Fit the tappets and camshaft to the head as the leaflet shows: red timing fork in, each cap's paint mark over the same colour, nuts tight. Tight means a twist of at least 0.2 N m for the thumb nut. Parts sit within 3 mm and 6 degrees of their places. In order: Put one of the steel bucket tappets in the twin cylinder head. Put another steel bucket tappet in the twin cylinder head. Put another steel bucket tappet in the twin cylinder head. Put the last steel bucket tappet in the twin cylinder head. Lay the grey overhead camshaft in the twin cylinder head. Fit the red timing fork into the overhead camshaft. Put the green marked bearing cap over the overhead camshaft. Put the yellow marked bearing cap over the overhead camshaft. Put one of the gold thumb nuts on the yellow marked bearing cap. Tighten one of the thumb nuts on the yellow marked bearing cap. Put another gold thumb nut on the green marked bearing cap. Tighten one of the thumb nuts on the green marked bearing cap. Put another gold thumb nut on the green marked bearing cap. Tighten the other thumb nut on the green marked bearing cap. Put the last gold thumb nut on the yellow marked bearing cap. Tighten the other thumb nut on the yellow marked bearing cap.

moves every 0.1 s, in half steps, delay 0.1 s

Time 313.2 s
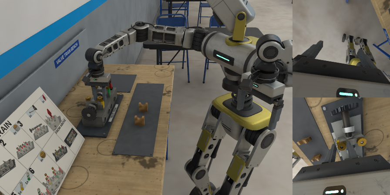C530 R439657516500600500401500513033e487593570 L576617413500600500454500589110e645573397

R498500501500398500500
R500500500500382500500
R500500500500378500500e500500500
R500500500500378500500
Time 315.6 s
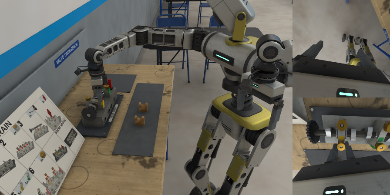C530 R439657517500600500484500599023e487598570 L576617413500600500454500589110e645573397

R500502500500592500500
R500502500500618500500
R500502500500622500500
R500502500500622500500e503494503
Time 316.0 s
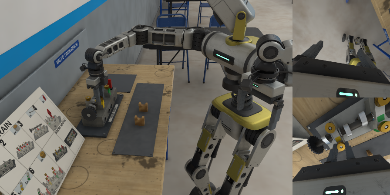C530 R439657516500600500547500588023e487598570 L576617413500600500454500589110e645573397

R501502502500622500500
R501502502500622500500
R501502502500622500500
R501502502500624500500
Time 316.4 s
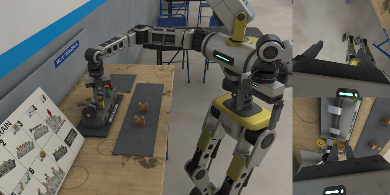C530 R439657516500600500598500519023e487597570 L576617413500600500454500589110e645573397

R501502502500624500500
R501502502500622500500e500492500
R503502501500622500500
R503502501500622500500
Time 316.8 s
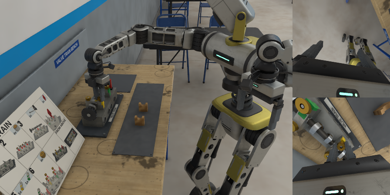C530 R439657516500600500576500435023e487596570 L576616413500600500454500589110e645573397

R503502501500622500500
R503502501500622500500
R503502501500624500500
R503502501500624500500e499492498
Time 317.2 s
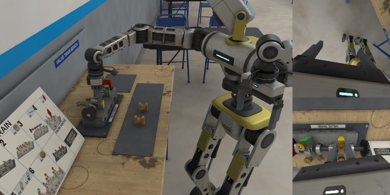C530 R439657517500600500497500400023e487596570 L576617413500600500454500589110e645573397

R503502501500622500500
R503502501500622500500
R502502499500622500500
R502502499500622500500
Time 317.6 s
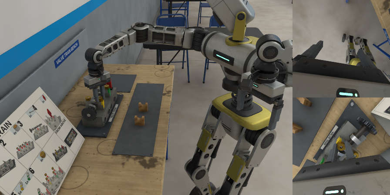C530 R439657517500600500420500440023e487594570 L576617413500600500454500589110e645573397

R502502499500614500500
R502502499500572500500
R502500499500528500500
hold
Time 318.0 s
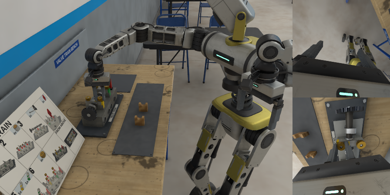C530 R439657517500600500400500501023e487594570 L576616413500600500454500589110e645573397

hold
R502500499500488500510
R502500499500470500500
R500500500500432500500e499496498
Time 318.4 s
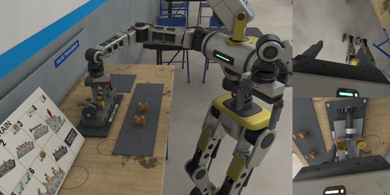C530 R439657517500600500400500496033e487594570 L576616413500600500454500589110e645573397

R498500501500398500500
R500500500500380500500
R500500500500378500500
R500500500500378500500
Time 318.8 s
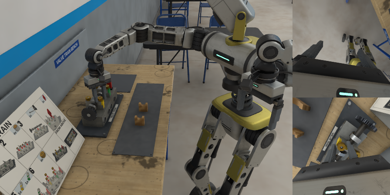C530 R439657517500600500428500430033e487594570 L576617413500600500454500589110e645573397

R500500500500378500500
R500500500500378500500
R500500500500378500500
R500500500500376500500
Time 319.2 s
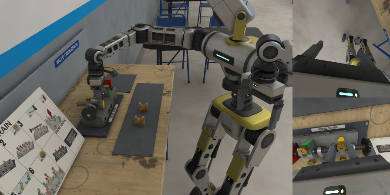C530 R439657517500600500509500400033e487596570 L576617413500600500454500589110e645573397

R500500500500376500500e499498498
R500500500500378500500
R500500500500378500500
R500500500500378500500
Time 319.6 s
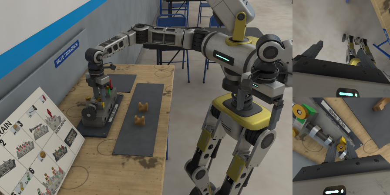C530 R439657517500600500584500445033e487596570 L576617413500600500454500589110e645573397

R500500500500378500500
R500500500500378500500
R500500500500378500500
R500500500500378500500
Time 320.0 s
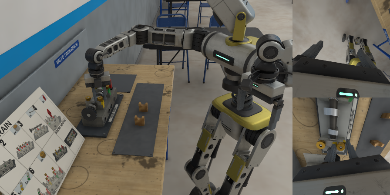C530 R439657517500600500595500531033e487597570 L576616413500600500454500589110e645573397

R500500500500378500500e500498500
R500500500499376498500
R499500498500376500500
R500502500500378500500
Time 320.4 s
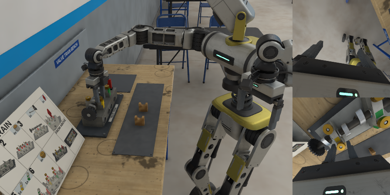C530 R439657517500600500535500594033e487597570 L576616413500600500454500589110e645573397

R500500500500386500481
R500500500500420500500
R500500500
R500500500502534499500
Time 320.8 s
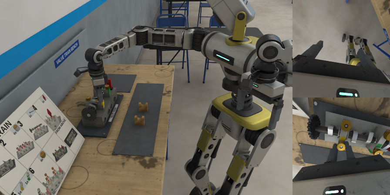C530 R439657517500600500468500595024e487599570 L576617413500600500454500589110e645573397

R500500500502590499500e501490497
R500500500500618500500
R500500500500622500500
R500500500500622500500
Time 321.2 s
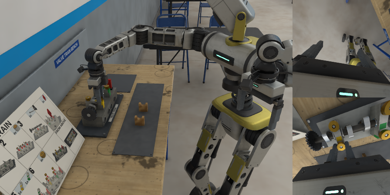C530 R439657516500600500531500595024e487597570 L576617413500600500454500589110e645573397

R500500500500622500500
R501500502502622499500
R501500502502622499500
R501500502502624499500
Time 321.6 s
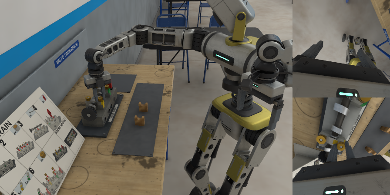C530 R439657516500600500593500536024e487597570 L576617413500600500454500589110e645573397

R501500502500624500500e499490498
R501500502500622500500
R501500502502622499500
R503500501502622499500
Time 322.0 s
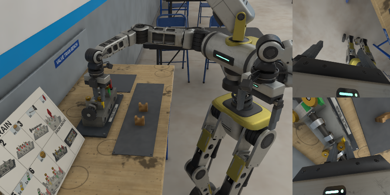C530 R439657516500600500586500450024e487596570 L576617413500600500454500589110e645573397

R503500501500624500500
R503500501500624500500
R503498501500622500500
R503498501499622498500
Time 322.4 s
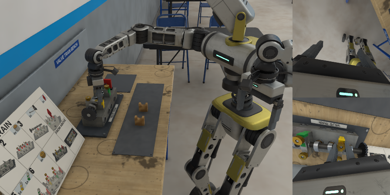C530 R439658517499600500514500401024e487596570 L576617413500600500454500589110e645573397

R503498501499622498500e499490496
R503498501500622500500
R502498499500622500500
R500498500500624500500
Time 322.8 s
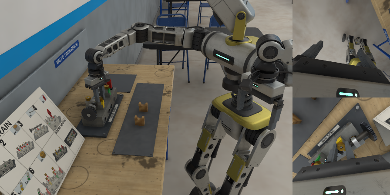C530 R439658516500600500433500426024e487595570 L576617413500600500454500589110e645573397

R501498502500618500500
R501498502500576500500
R501500502500530500500
hold
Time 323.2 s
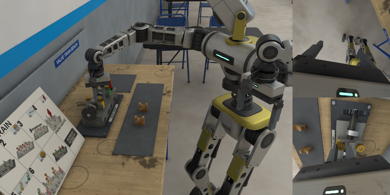C530 R439657517500600500401500483024e487594570 L576617413500600500454500589110e645573397

hold
R502500499500544500500
R502500499500580500500
R501500502499564498500
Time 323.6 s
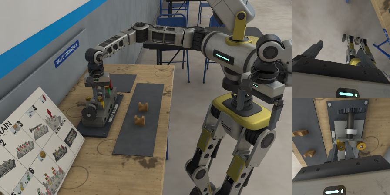C530 R439657516499600500400499503025e487594570 L576617413500600500454500589110e645573397

hold
hold
hold
R502500499500502500512
hold
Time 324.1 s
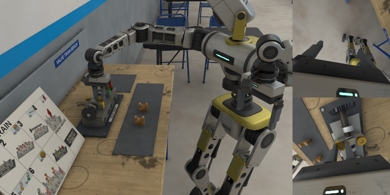C530 R439657517500600500402500522024e487594570 L576617413500600500454500589110e645573397

hold
hold
R500490500
R500476500e501482497
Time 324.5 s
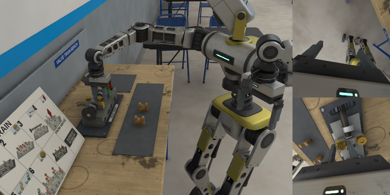C530 R439657517500600500403500523036e487594570 L576617413500600500454500589110e645573397

R500454500
R500434500
R516428507500494500540
R543438517500484500540
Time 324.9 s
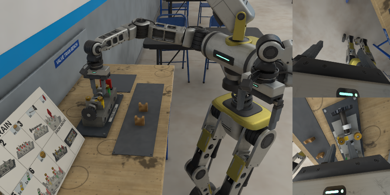C530 R439647517500600500402500522037e488590570 L576616413500600500454500589110e645573397

R572452529500472500540
R595464539502464499534
R608472545502456499500
R613472545499452498500
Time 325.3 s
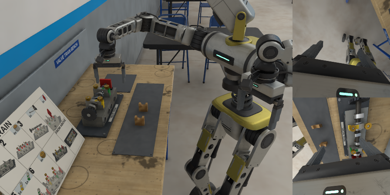C530 R456637524499600500400499501110e493585583 L576617413500600500454500589110e645573397

R612468544499448498500
R611466542501442497500
R607464537501440497500
R601464533501440497500e537498543
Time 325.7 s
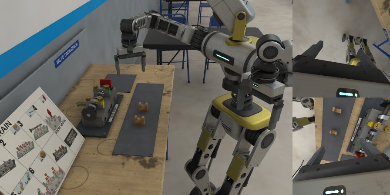C530 R479630533499600500407499462110e501587599 L576617413500600500454500589110e645573397

R581470526502446499500e528498532
R554478517502460499500
R529488508501478497500
R512496504
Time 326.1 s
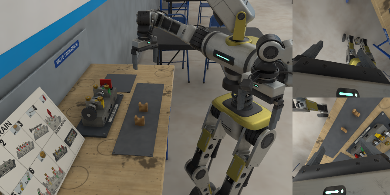C530 R494624538499600500425499434110e507587606 L576616413500600500454500589110e645573397

R504498500499498498500
hold
hold
hold
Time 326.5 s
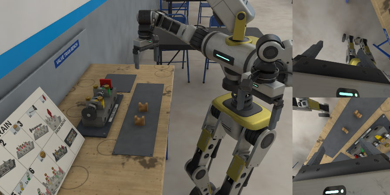C530 R495624538500600500427500432110e508587606 L576617413500600500454500589110e645573397

hold
hold
hold
hold
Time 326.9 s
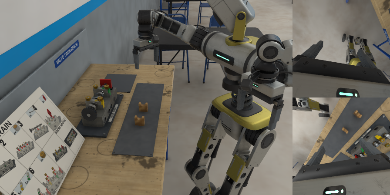C530 R495624538500600500427500432110e508587606 L576617413500600500454500589110e645573397

hold
hold
hold
hold
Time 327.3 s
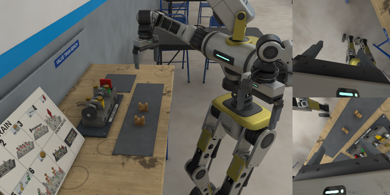C530 R495624538500600500427500432110e508587606 L576617413500600500454500589110e645573397

done
